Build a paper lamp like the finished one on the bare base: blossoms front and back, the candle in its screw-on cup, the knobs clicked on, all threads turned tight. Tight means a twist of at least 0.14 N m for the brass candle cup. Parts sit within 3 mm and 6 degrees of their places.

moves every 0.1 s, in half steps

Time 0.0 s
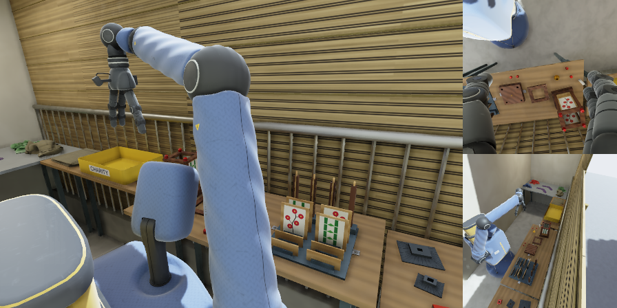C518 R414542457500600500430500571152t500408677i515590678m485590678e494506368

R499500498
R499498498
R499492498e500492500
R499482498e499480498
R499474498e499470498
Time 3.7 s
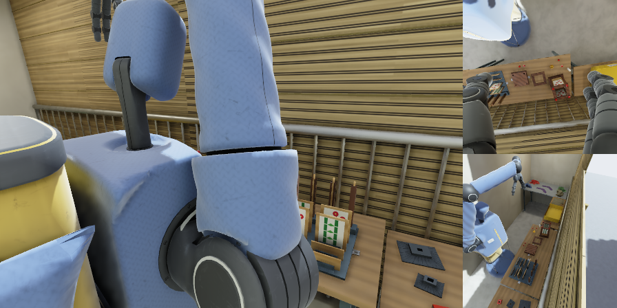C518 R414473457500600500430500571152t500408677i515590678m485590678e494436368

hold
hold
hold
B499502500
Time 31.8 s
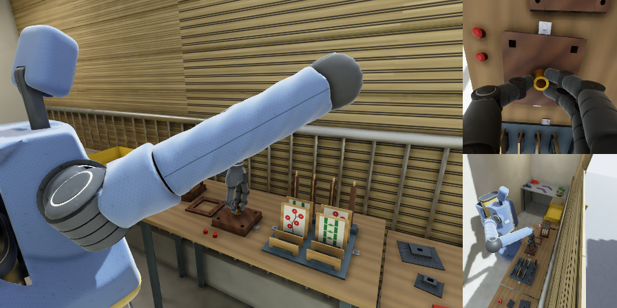C518 R501635479499600501551500586014t500480676i515517678m485517678e555510392

R498500501500494500500t500499500i500501500m500501500
R498500501499494498500t500498500i500502500m500502500
R497500500499490498500t500497500i500503500m500504500
R497500500500476500500t500496500i500504500m500505500
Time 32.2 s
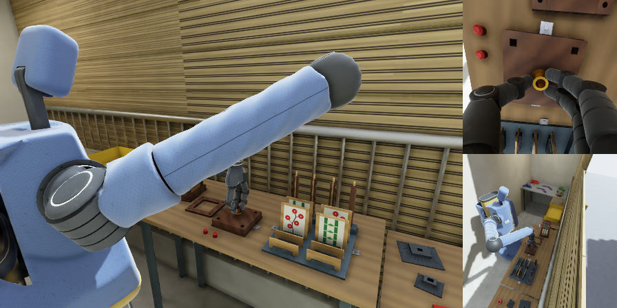C518 R501635479500600500547500588019t500477677i515518678m485519678e554510393

R499500498500458500500t500495500i500507500m500508500e498492497
R500500500500434500500t500497500
R498498501502414499500e493486500
R498500501502406499500m500501500
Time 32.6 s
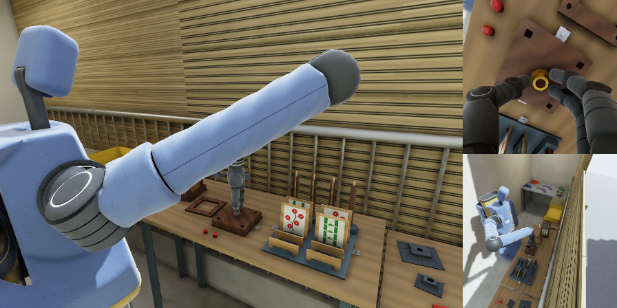C518 R501635479500600500511500599029t500473677i515524678m485525678e553508392

R498498501500406500500e492486503
R498500501500406500500
R498498501500406500500e492484503
R498500501500404500500
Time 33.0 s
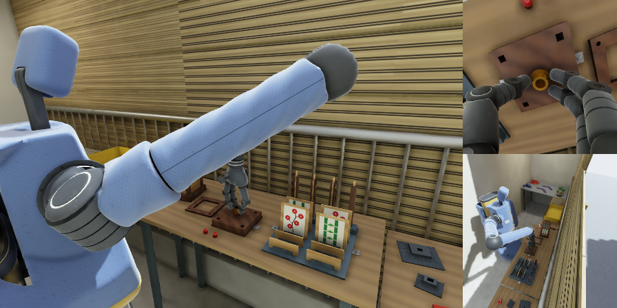C518 R502635479500600500436500577030t500473677i515525678m485526678e552505393

R497498502500404500500e489482508
R498500501500406500500
R498498501502406499500e489484505
R497500500500406500500
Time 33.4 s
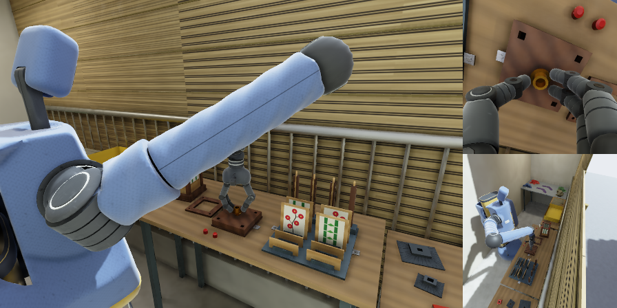C518 R502635480500600499401500517030t500473677i515525678m485526678e550501394

R496498501500404500500e489484505
R497500502500404500500
R497500502500406500500e489482505
R496500501500406500500
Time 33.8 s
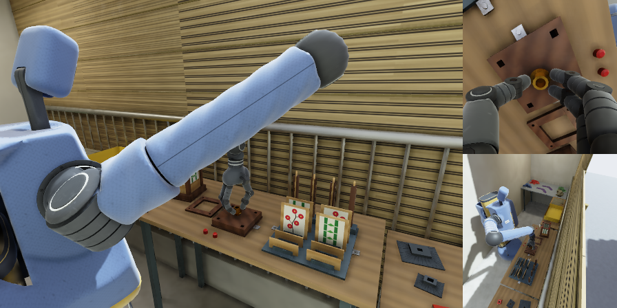C518 R502635480500600499415499448030t500473677i515525678m485526678e547498396

R496498501502406499500e490482502
R497498500501404502500
R496498501500404500500e490482502
R496500501500406500500
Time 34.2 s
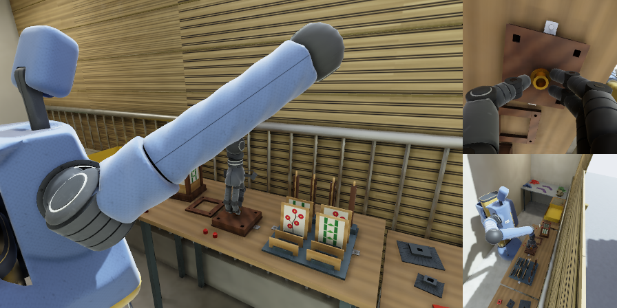C518 R501635480500600499470499405030t500473677i515525678m485526678e545494396

R496500501500406500500e490480502
R497500500500404500500
R497498500502404499500e488482501
R497500500501406502500
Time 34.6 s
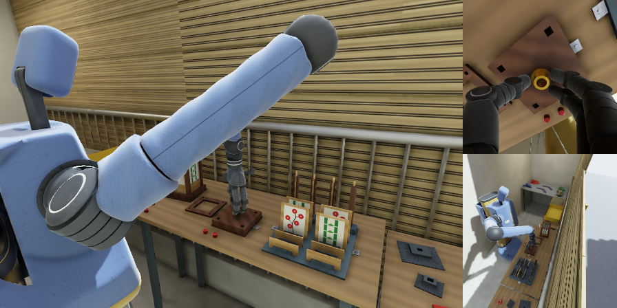C518 R501635480501600499531499405030t500473677i515525678m485526678e542490398

R497498500500406500500e488484501
R497498500500406500500
R496498498500406500500e488482504
R498500497500404500500
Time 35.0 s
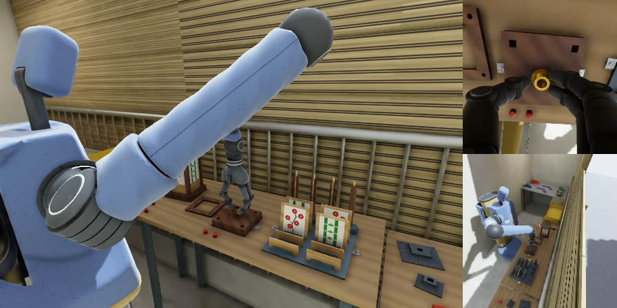C518 R501635480501600500586499448030t500473677i515525678m485526678e540487398

R497500500500402500500e486482505
R497500500500410500500e497496500
R497498500500430500500e522526489
R499500498500454500500e532540487
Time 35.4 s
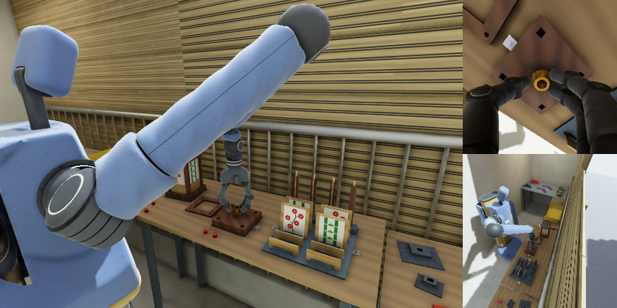C518 R501635480501600500598499519030t500473677i515525678m485526678e540487398

R499500498500480500500
hold
hold
hold
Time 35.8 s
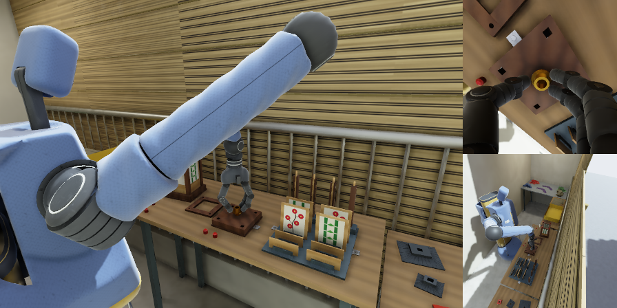C518 R501635480501600500596499528030t500473677i515525678m485526678e542490397

Rt500505500i500496500m500496500
R498500501
Rt500505500i500496500m500496500
Rt500505500i500496500m500496500
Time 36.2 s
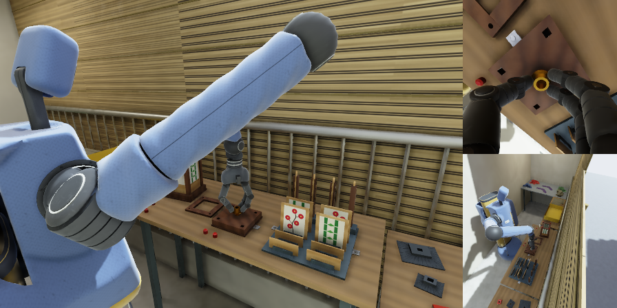C518 R501635480501600500596499528020t500478677i515521678m485522678e542490397

Rt500505500i500496500m500496500
Rt500501500i500496500m500496500
Rt500503499i500498500m500498500
R497500500t500511495i500492497m500492497
Rt500519492i500487495m500486495
Rt500522490i500484493m500484493
R497500500498512501500
R497500500500536503500m500483494
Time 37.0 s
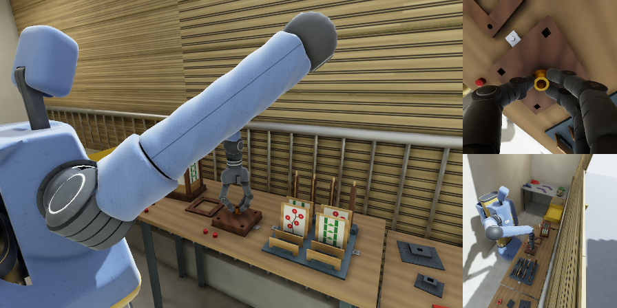C518 R501635480501600500596499527017t500481676i515520678m485520678e542490397

R498500501500562503500i500482493m500487496
R498500501498582501500e510516498
R498500501498592501500
R498500501498596501500
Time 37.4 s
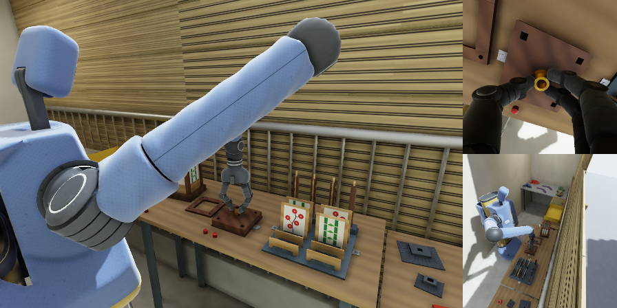C518 R501635480501600500595499469016t500481676i515521678m485518677e544493396

R498500501498598501500e513518498
R498500501500600500500t500521491i500488496m500487495
R500498500500598500500e513518494
R500498500500598500500
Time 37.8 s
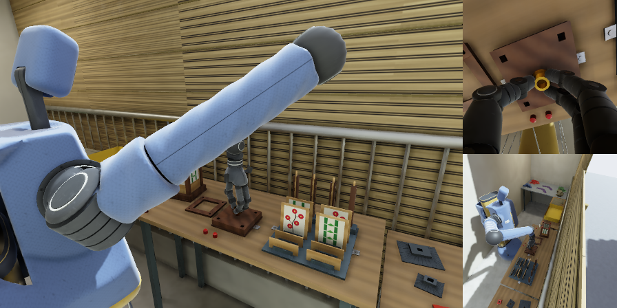C518 R501635480500600500549500413013t500482676i515517677m485518677e547497396

R500500500500596500500e513518494
R499500498500594500500
R499500498498594501500e510516493
R499500498498594501500
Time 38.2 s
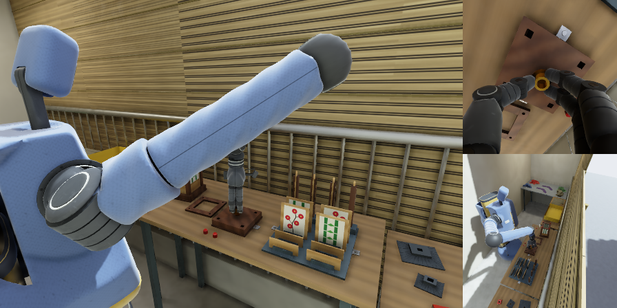C518 R502635480499600500480500402013t500482676i515517677m485518677e549501394

R498498497500594500500
R498500497500594500500e509518496
R498500497500596500500
R496498498499596498500e509516499
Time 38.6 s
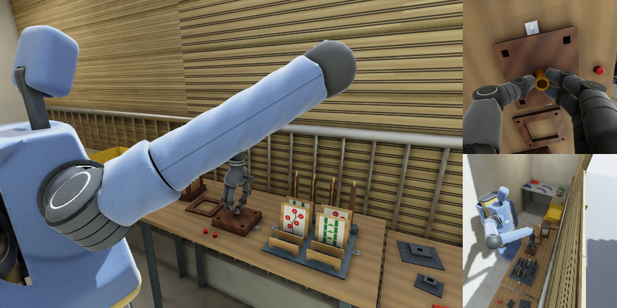C518 R502635480499600500421500439013t500482676i515517677m485518677e552505393

R496500498498594501500e506514498
R496500498498594501500
R496498498500594500500
R494500499499594498500e507512500
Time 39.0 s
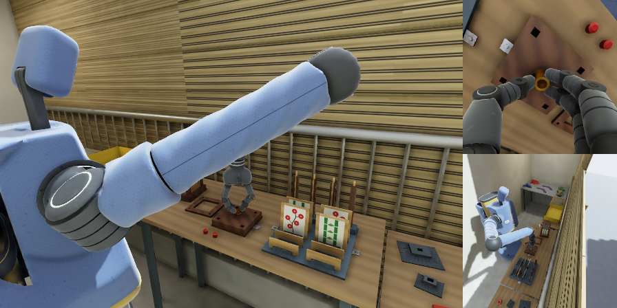C518 R502635480499600500400499506013t500482676i515517677m485518677e554508392

R494500499499596498500
R494500499500596500500e506512498
R494500499500594500500
R494500499500594500500
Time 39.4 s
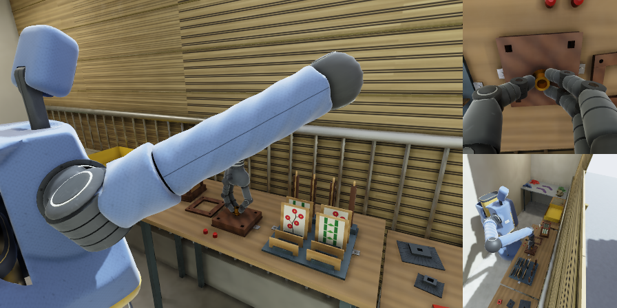C518 R502635479500600501428500570013t500482676i515517677m485518677e555510392

R494500502500594500500e506512498
R494498502500596500500
R494498502498596501500e502512506
R495500503498594501500
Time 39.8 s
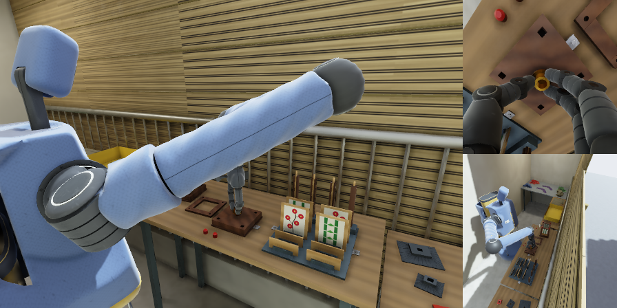C518 R501635479500600501483499599013t500482676i515517677m485518677e556513392

R495500503500590500500e502512506
R497498502500576500500
R497500502500556500500
R497500502499530498500
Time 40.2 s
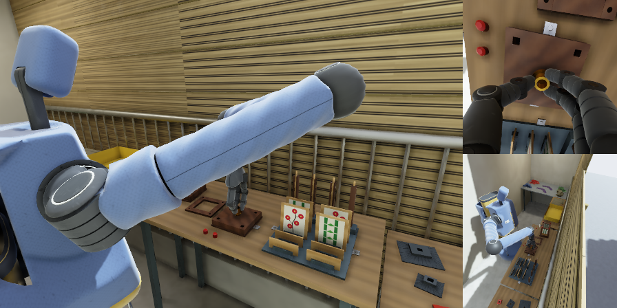C518 R501635479500600500546500589013t500482676i515517677m485518677e557516392

hold
hold
R498500501500496500500t500516493i500491497m500491497
Rt500505498i500497499m500497499
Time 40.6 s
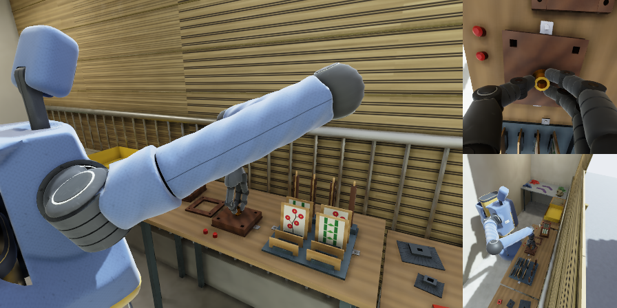C518 R501635479501600500549500587013t500482676i515517677m485518677e557516393

R498498501500494500500t500499500i500501500m500501500
R498500501500488500500t500498500i500502500m500502500
R498500501500474500500t500497500i500503500m500503500e499494498
R500500500500456500500t500497500i500504500m500504500
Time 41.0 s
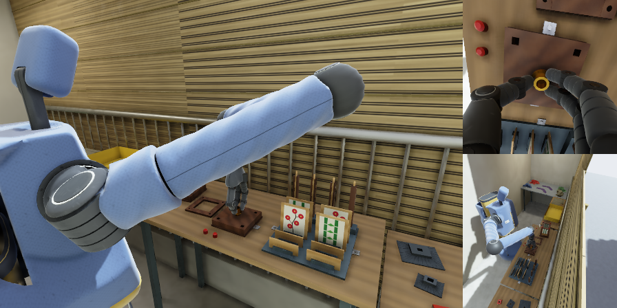C518 R501635479500600500540500592018t500479677i515519677m485520677e557515392

R500500500500432500500t500494499i500506500m500507500e498490497
R500498500502414499500t500495500m500507501
R498498501502406499500i500504501m500505501e496488498
R498500501500406500500m500501501
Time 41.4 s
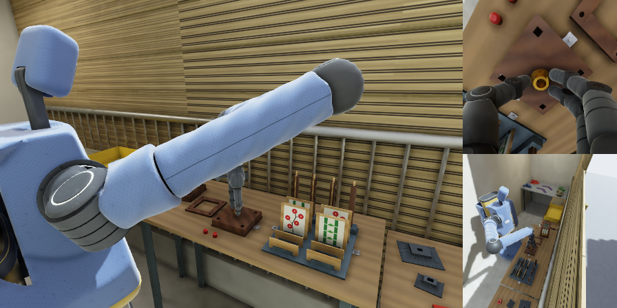C518 R501635479501600501481499598030t500473676i515525678m485526678e556513392

R498500501500406500500m500499500e494488499
R500500500500404500500
R498498501500406500500e494488502
R498498501500406500500
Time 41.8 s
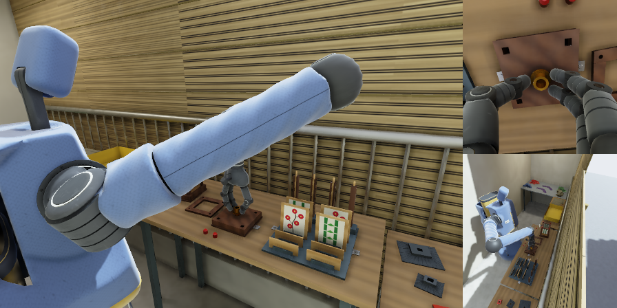C518 R502635479500600500421500562030t500473676i515526678m485526678e555510392

R498498501500406500500e494486502
R498500501500404500500
R497500502502406499500e494486502
R497500502502406499500
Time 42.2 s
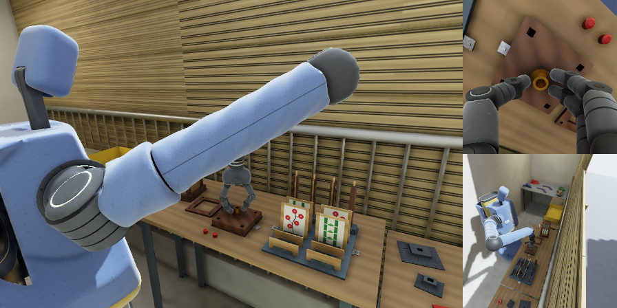C518 R502635480499600500400499504030t500473676i515526678m485526678e553507393

R497498502500406500500e492484503
R497498502500406500500
R497498502500406500500e492484503
R496500501500404500500
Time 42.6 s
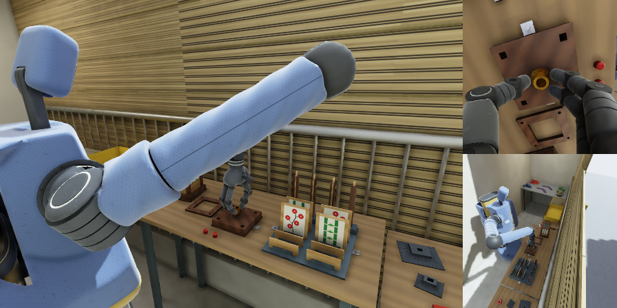C518 R502635480499600500421499438030t500473676i515526678m485526678e551504394

R496500501502404499500e491484504
R496500501503404500500
R496498501500406500500e491480501
R497500500500406500500
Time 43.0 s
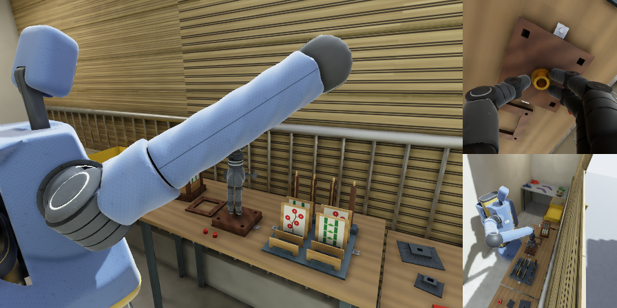C518 R501635480500600500490500400030t500473676i515526678m485526678e549500395

R496498501500406500500e489482505
R496498498500406500500
R494498499502404499500e488482504
R496500498502404499500
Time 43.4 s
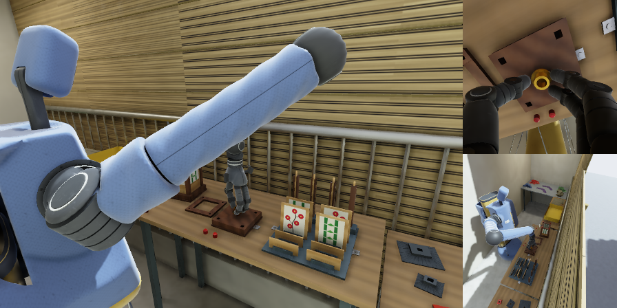C518 R501635480500600499558499419030t500473676i515526678m485526678e547497396

R497500500500406500500e490484502
R497498500500406500500
R497498500500404500500e490482502
R498500497500404500500
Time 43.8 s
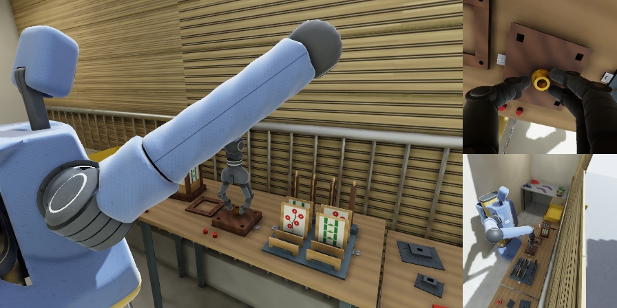C518 R501635480500600499597499477030t500473676i515526678m485526678e544493397

R499500498500414500500e491484501
R497498500501432502500
R497498500500456500500
R499500498500482500500
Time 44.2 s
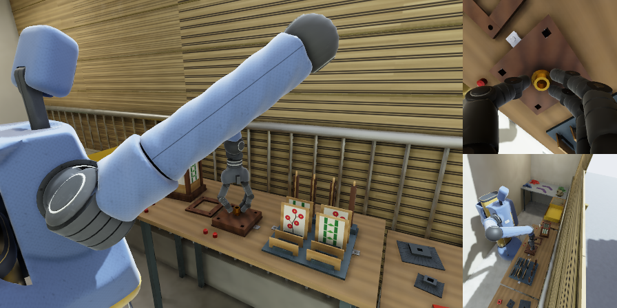C518 R501635480500600499596500528030t500473676i515526678m485526678e542490397

hold
hold
hold
Rt500505500i500495500m500495500
hold
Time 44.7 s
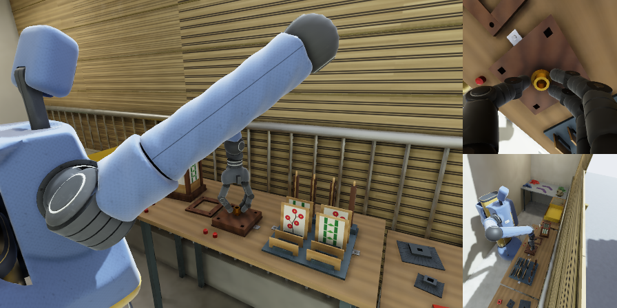C518 R501635479500600499596500529029t500474676i515525678m485525678e543491397

Ri500494500m500495500
Rt500505500i500494500m500495500
Rt500504500i500495500m500499500
Rt500505500i500500499
Rt500506497i500493497m500494497
Rt500513494i500487495m500488496
Rt500514494m500487495
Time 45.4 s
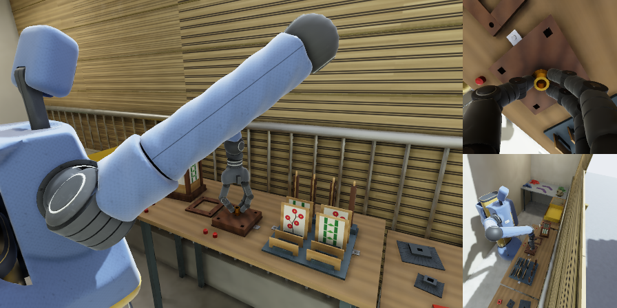C518 R501635480500600500596500529018t500480676i515521678m485521678e543491397

Ri500486495
R496500501500514500500t500514494m500487495
R496500501500540500500i500486495m500486495e503506500
R498498501500564500500t500515494i500485495m500485495
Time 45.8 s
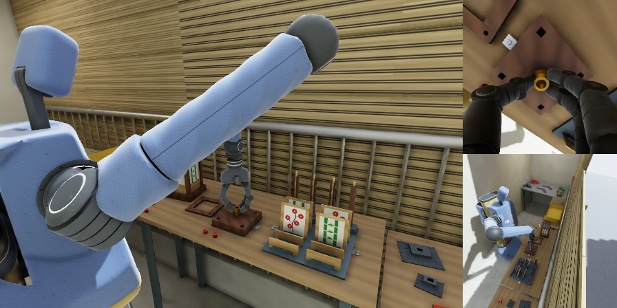C518 R501635480501600500600499510018t500481676i515520678m485521678e543491397

R498498501498582501500t500517492i500483494m500484494
R498498501500592503500t500519491i500482493m500482493e514518495
R498500501500596500500
R498500501500596500500
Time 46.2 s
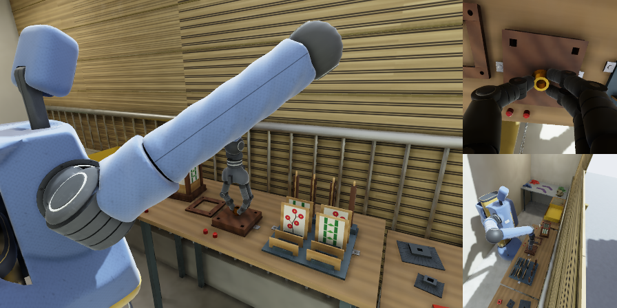C518 R501635480501600499583499445017t500481676i515520678m485521678e545494397

R498498501500594503500e513520491
R498498501500596503500
R498498501501596502500
R500500500501594502500e513522491
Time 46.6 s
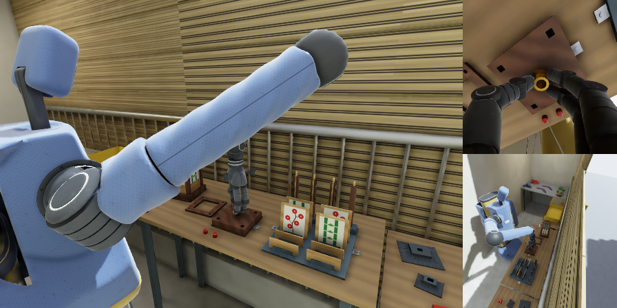C518 R502635480500600499527499404017t500481676i515520678m485521678e548498396

R500500500500594500500
R500500500500596500500e514516488
R499498498502596499500
R499498498502596499500
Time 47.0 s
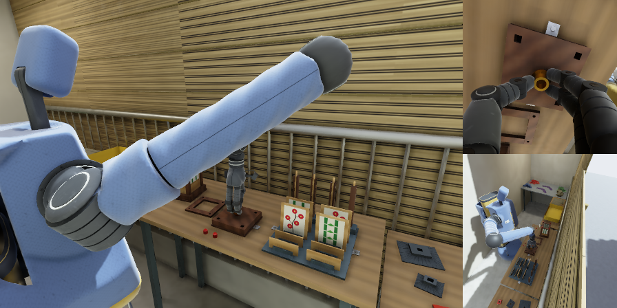C518 R502635480500600499457499410017t500481676i515520678m485521678e550502395

R499498498502594499500e512518486
R499498498502594499500
R499498498502594499500e510514490
R499500498502594499500
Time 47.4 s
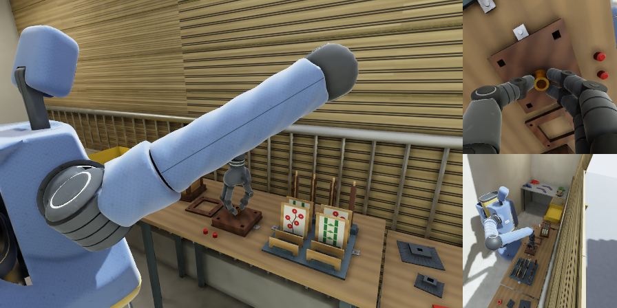C518 R502635480499600500408499460017t500481676i515520679m485521678e552506393

R499500498499596498500e510512493
R499498498499596498500
R496498498500594497500e507512495
R496498498500594497500
